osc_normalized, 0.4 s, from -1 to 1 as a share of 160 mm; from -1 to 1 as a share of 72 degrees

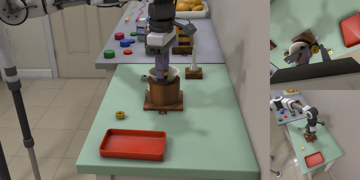R 728 -336 131, 0 -1 -100, -42 -91 1, 34. Camera 637 -1213 512, 1 90 -44, 100 -4 -5

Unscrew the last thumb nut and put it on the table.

[0.000, 0.000, 0.000, 0.000, 0.000, 0.000, 1.00]
